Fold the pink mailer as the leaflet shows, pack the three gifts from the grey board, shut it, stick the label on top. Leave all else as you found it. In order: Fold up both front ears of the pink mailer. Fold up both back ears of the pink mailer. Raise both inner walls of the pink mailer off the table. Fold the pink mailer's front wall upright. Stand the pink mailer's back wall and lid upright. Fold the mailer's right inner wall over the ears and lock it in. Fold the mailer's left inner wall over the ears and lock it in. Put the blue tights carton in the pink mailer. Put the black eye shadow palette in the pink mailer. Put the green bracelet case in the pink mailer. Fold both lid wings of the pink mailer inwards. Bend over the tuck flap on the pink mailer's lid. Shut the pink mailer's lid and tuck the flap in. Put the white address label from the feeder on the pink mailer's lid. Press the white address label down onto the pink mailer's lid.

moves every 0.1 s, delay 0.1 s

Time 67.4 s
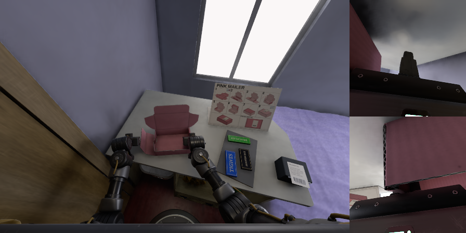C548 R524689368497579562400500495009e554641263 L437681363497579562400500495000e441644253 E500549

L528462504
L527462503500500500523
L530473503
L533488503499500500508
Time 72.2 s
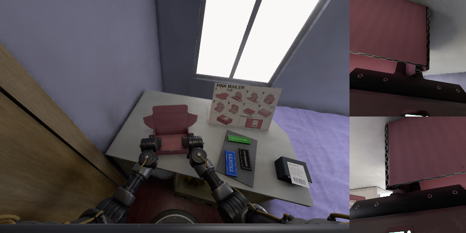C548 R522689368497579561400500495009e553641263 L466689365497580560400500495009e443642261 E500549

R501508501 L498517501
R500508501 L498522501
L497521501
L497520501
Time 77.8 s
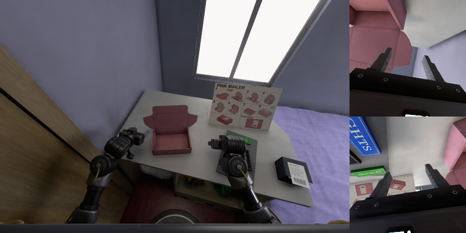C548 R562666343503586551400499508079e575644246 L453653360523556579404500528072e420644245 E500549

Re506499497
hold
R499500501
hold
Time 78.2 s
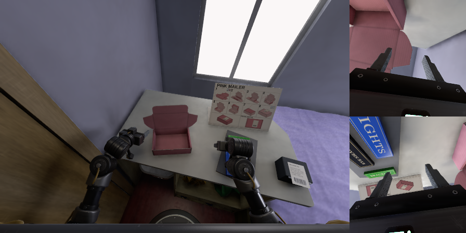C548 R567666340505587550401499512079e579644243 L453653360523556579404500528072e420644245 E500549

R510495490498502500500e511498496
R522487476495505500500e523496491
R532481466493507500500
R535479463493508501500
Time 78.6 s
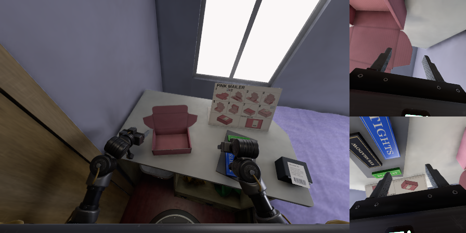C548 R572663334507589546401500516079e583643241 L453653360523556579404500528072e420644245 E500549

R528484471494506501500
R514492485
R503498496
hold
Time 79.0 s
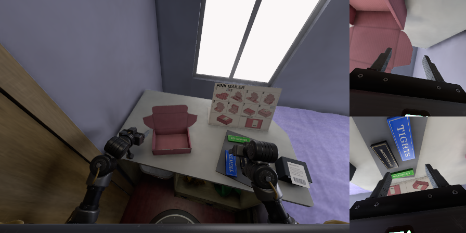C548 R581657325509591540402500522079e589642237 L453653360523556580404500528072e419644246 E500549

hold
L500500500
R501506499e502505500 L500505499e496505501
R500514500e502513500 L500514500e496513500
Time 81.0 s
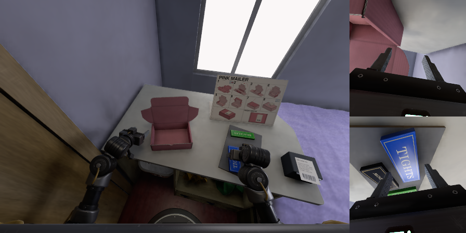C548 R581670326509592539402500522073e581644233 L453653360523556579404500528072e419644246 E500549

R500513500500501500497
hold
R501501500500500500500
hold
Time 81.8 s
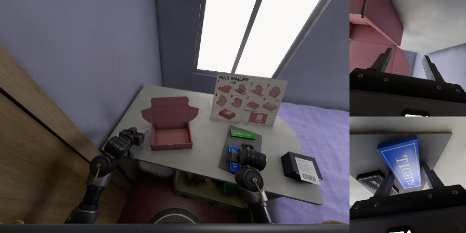C548 R581675326509591540403500522064e575645231 L453653360523556580404500528072e419644246 E500549

R500500500500500500497
hold
R500500500500500500497
hold
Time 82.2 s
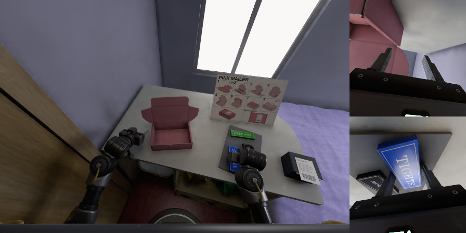C548 R581675326509591540403500522058e575645231 L453653360523556580404500528072e419644246 E500549

R500500500500500500497
hold
R500498500500500500497
R500489500
R500478500500500500497
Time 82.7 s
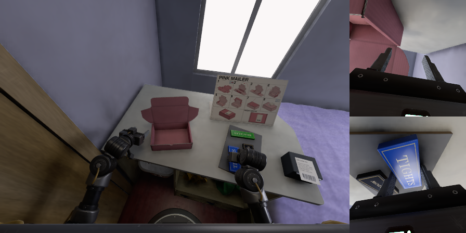C548 R581675326509591540403500522057e575645231 L453653360523556580404500528072e419644246 E500549

R500465500500500500497
R500458500500500500497
R500469500500500500497
R500486500500500500497
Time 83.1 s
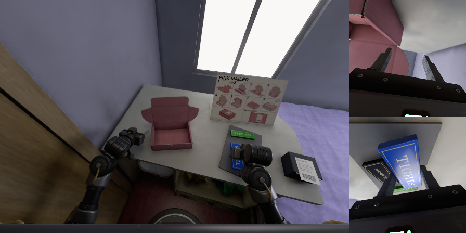C548 R581663326510591540403500523057e588642235 L453653360523556580404500528072e418644246 E500549

R499498500500500500497
R499500500500500500497
R500500500500500500497
R497504499504499499497
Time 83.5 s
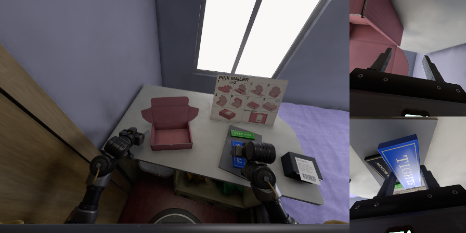C548 R581660326510591540403501523057e590642237 L453653360523556579404500528072e419644246 E500549

R490511496512498498497
R486513494515498497497
R488509495512498498497
R490505499509498500497e532487492
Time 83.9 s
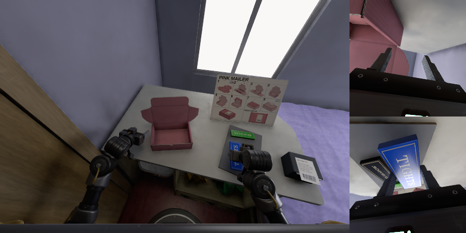C548 R578663324511586550402501521057e594640228 L453653360523556579404500528072e419644246 E500549

R483502505507497501497e539483516
R485503502506497500497e556472538
R496506496505498499497e553468544
R501509492504500499497e533478533
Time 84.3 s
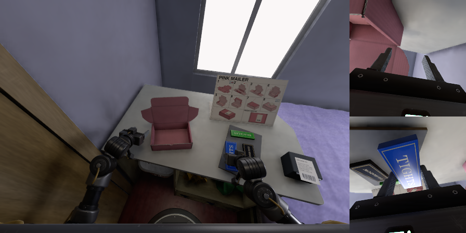C548 R573665325509580559402499518057e611633233 L453653360523556580404500528072e419644246 E500549

R498507494504499499497e511491522
R488504497508497498497e492505505
R478502499514494497500e483512491
R472498501516490498500e487509486 L499500500
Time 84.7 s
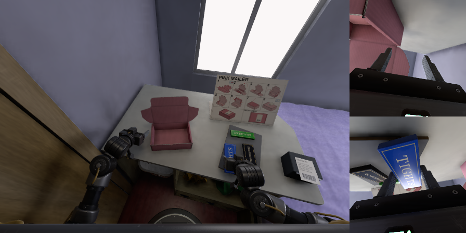C548 R571667323510575565401499516057e618628243 L453653360523556580404500528072e418644246 E500549

R471493503515487498500e499502493
R471489505512484500500
R471487507510482501500
R472486508506480502500
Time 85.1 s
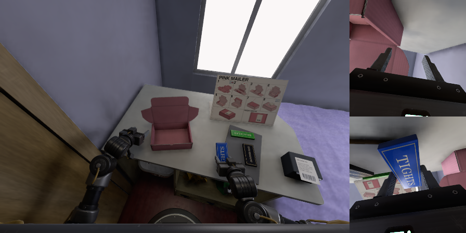C548 R560665325500560580400501500057e616629240 L453653360523556580404500528072e419644246 E500549

R473486509503479502500
R474485509500479502500
R474485509498479502500
R474484509498478502500
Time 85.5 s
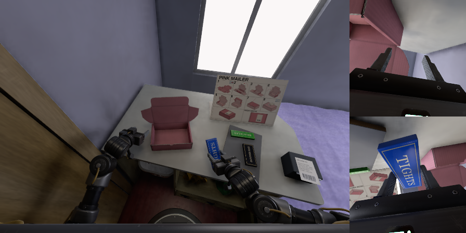C548 R550660328477555580404499473057e626620248 L453653360523556580404500528072e419644246 E500549

R475485510497478502500
R475487510496479501500
R476488512496479501500
R475489513496479500500
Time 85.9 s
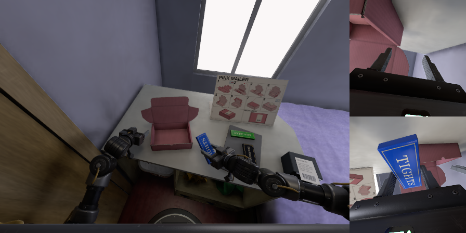C548 R539654332454556569415496447057e634608263 L453653360523556580404500528072e418644246 E500549

R475490514496479499500e495476542
R475490515497480498500e489479542
R475491515497480497500
R475491515497480496500
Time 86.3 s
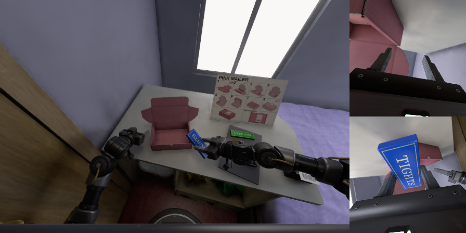C548 R529650337437559551434493426057e632599279 L453653360523556580404500528072e418644246 E500549

R475493515497480495500
R474496517498480494500
R474499518498481492500
R475502518499482490500
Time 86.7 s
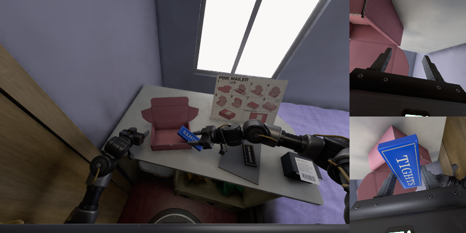C548 R519648344430565530456494410057e623594295 L453653360523556580404500528072e418644246 E500549

R476505517499483489500
R476508517499484488500
R476509518500485487500
R476510518500485486500
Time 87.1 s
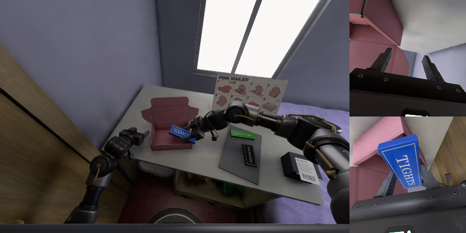C548 R509650351435575512478497402057e607588311 L453653360523556580404500528072e419644246 E500549

R477511517501486485500e441474532
R480515515501487483500e439475526
R484520512501489483500e439481519
R490524508501492488500
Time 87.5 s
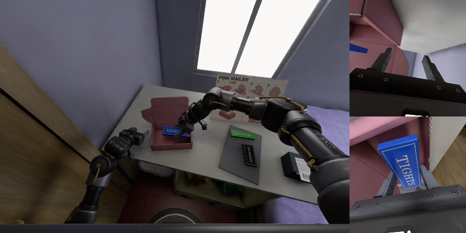C548 R500655357450586501498499400057e584579323 L453653360523556579404500528072e419644245 E500549

R495525505501496494500
R500534501
R501544500
R501539499
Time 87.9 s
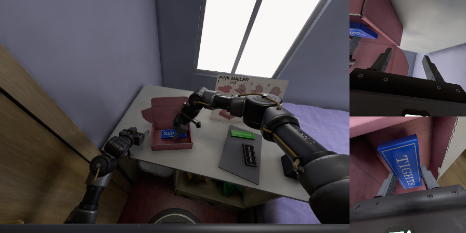C548 R498665360460592497505500400057e570580325 L453653360523556579404500528072e419644246 E500549

R500524500501501500515
R500509500
R500503500
R501501499500500500500
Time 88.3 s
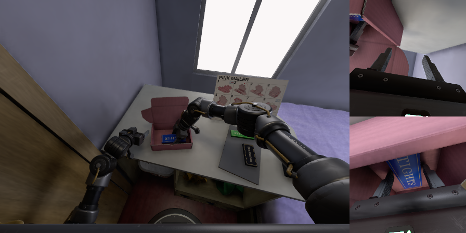C548 R498676360460591498505500400072e567586323 L453653360523556579404500528072e419644246 E500549

R500500500
hold
hold
hold
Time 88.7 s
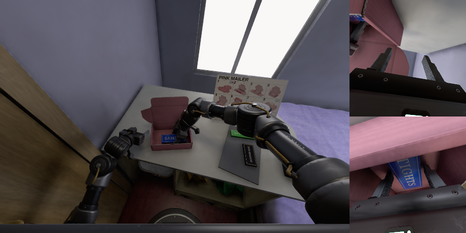C548 R497677360460591498505500400072e566586323 L453653360523556579404500528072e418644246 E500549

hold
R501480500
R501461500500501500500
R501448501499508499500
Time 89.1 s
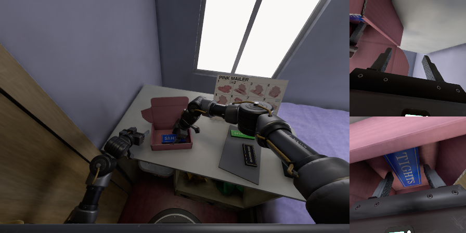C548 R498672360460591498504500400072e568585323 L453653360523556579404500528072e419644246 E500549

R503451498498515498500e521476505
R516460496498519498500e530481502
R531473494498520498506e539489497
R544489492498520499500e546498491
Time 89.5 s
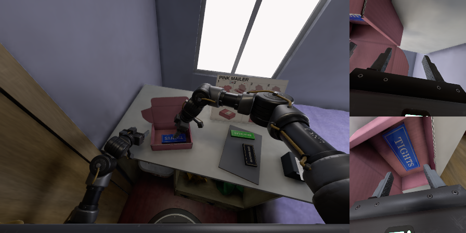C548 R502654359462592505484499401072e577576326 L453653360523556580404500528072e419644246 E500549

R549499491498520499500
R551505489497520498500
R549505488497520498500
R549504488497520498500
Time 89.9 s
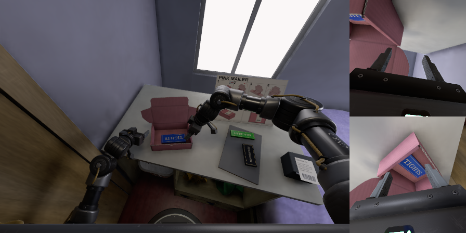C548 R520654355466593512458496409078e595577321 L452653360523556580404500528072e418644246 E500549

R549504487498520498500
R550504487498520498500
R550503487498520498500
R549503487497520498500e533497479
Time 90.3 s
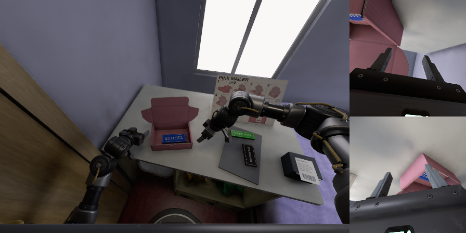C548 R540655350473595518434495425078e611578313 L453653360523556579404500528072e418644246 E500549

R549503487497520498500e533494478
R548503486497520498500e530494478
R549503486498520498500
R549502486498520498500
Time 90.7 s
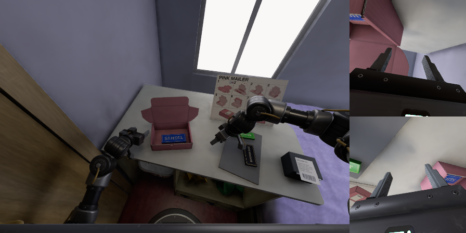C548 R559656344481596521416495446078e624576303 L453653360523556579404500528072e419644246 E500549

R550502486498520498500
R549502485498520498500
R549502485498520498500
R548502486498520498500
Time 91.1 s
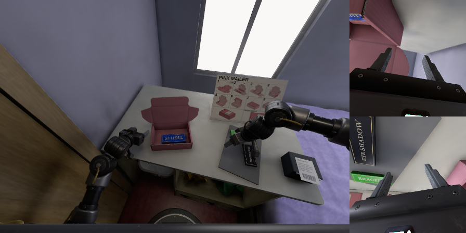C548 R579657339489597523404496471078e635575293 L453653360523556580404500528072e418644246 E500549

R548502486498520498500
R543501487498520498500e516490479
R537501489498521498500
R528500492499521498500
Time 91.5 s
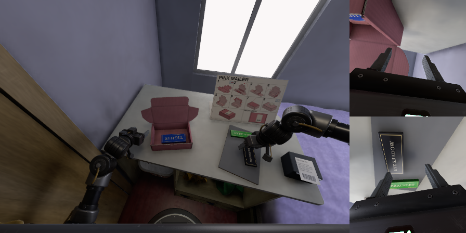C548 R597658333498598522400498499078e643572282 L453653360523556580404500528072e418644246 E500549

R520500494499519498500
R510500497499512499500
R504500499
hold
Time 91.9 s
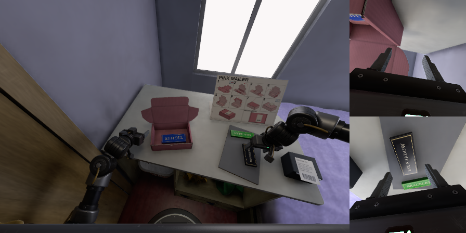C548 R604658331504598520402500521078e645571280 L453653360523556579404500528072e418644246 E500549

R500500500
hold
R500511501500500500497
R501531502500500500497
R501542502
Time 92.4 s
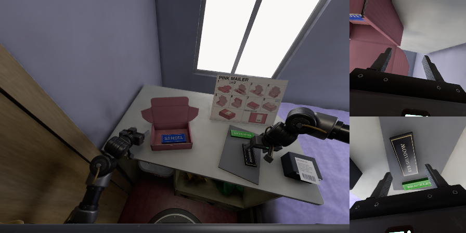C548 R604661331504598520402500521076e645571280 L453653360523556580404500528072e419644246 E500549

R501539501500500500497
R500527500
R499515500
R499506500501500500500
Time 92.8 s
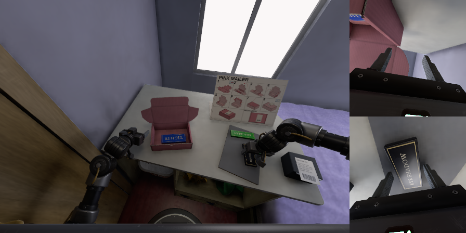C548 R604674332504598519402500521072e642579280 L453653360523556579404500528072e418644246 E500549

hold
hold
R500500500500500500497
R500500500500500500497
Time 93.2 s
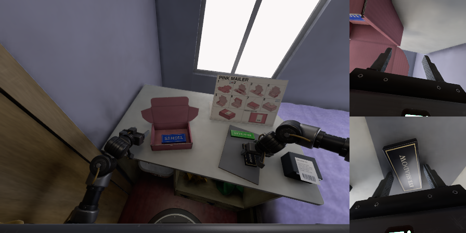C548 R604675332504598520402500521072e642580280 L453653360523556580404500528072e418644246 E500549

R500500500500500500497
R500500500500500500497
hold
R500499500500500500497
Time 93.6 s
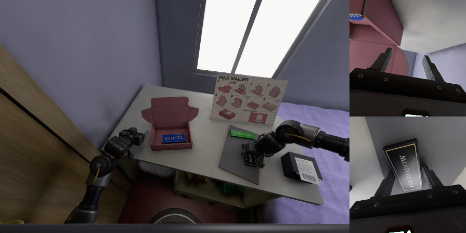C548 R605676332504598520402500521066e642580280 L453653360523556580404500528072e419644246 E500549

hold
R500499500500500500497
R500500500
R500500500500500500497
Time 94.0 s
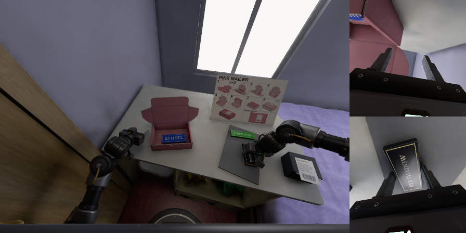C548 R604675332504598520402500521060e642579280 L453653360523556580404500528072e419644246 E500549

hold
R500500500500500500497
hold
R500495500500500500497
R500484500500500500497
R500470500500500500497e506483500
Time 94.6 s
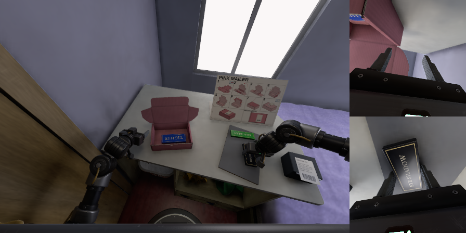C548 R604675332504598520402500521058e642579280 L453653360523556579404500528072e418644246 E500549

R499459500500500500497e507477501
R499462500500500500497
R500478500500500500497
R500494500500500500497
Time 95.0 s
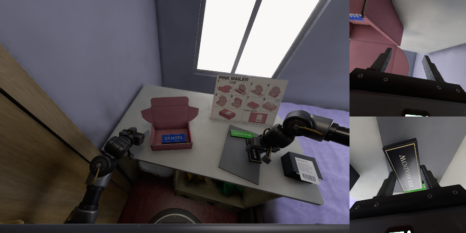C548 R604661332504598520402500521058e644572280 L453653360523556580404500528072e419644246 E500549

R501500500500500500497
R500500500500500500497
R497499500500498500497
R484496503500492500497
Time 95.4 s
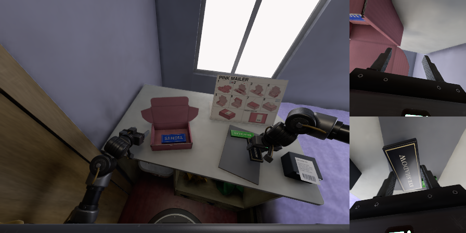C548 R605660332504598520402500521058e644571280 L453653360523556579404500528072e418644246 E500549

R470494507500485501497
R460494510500481502497
R459496511499480502497
R459496510500480502497
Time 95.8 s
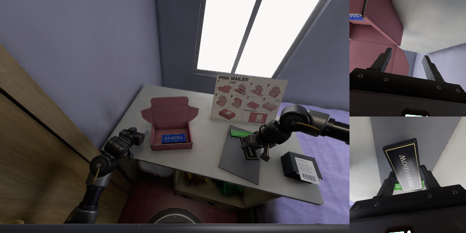C548 R595658334499598521400498504058e641572285 L453653360523556580404500528072e418644246 E500549

R459497510500479502497
R458497510500479502497
R457497510500480502497e478501525
R457496510501480501500
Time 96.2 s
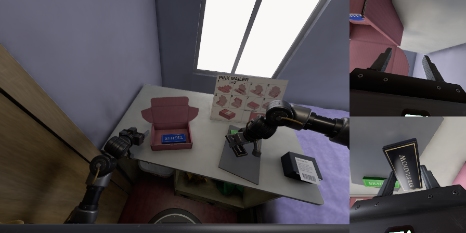C548 R579657338491598519403496476058e634575294 L453653360523556580404500528072e418644246 E500549

R458496510501480501500
R458497510501479501500
R458497510501480501500
R458497510501480501500
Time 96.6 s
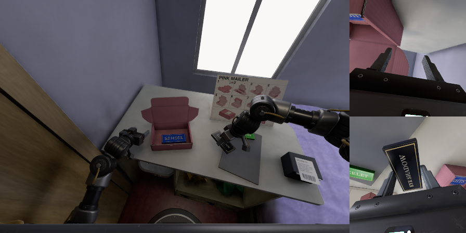C548 R562656342485597516414495450058e625575303 L453653360523556579404500528072e419644246 E500549

R458497510501480501500
R458497511502479500497
R458497510502479500500
R458497510502480500500e465496521
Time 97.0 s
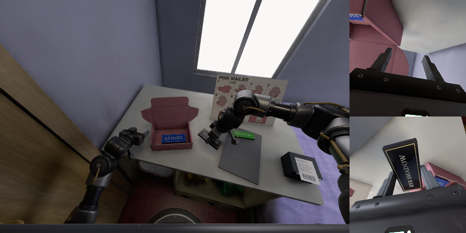C548 R545655347480597513431495428058e613576312 L453653360523556579404500528072e419644246 E500549

R459498510501480500500e464494520
R459499510501480499500
R458498511501480499497
R458499510501480499500
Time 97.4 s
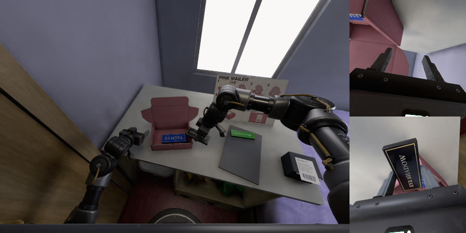C548 R529654351477597508454497411058e598574320 L453653360523556579404500528072e418644246 E500549

R459499511501480499500
R459500510501480499500
R459500511502480499500
R460505510502480499500
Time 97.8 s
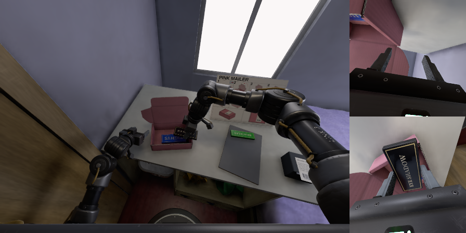C548 R512654355477597503480498402058e580573326 L453653360523556580404500528072e419644246 E500549

R464511510501481498500
R475521506501487498497
R486528504
R496534501
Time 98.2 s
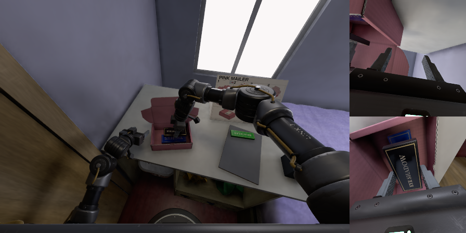C548 R499658359479598499505500400058e561572327 L453653360523556579404500528072e419644246 E500549

R500534500
R502526500
R500516500500500500515
R499507500
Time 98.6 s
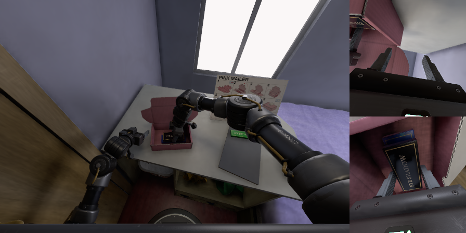C548 R497671359479598499505500400058e556580325 L453653360523556579404500528072e418644246 E500549

R500502499
hold
hold
hold
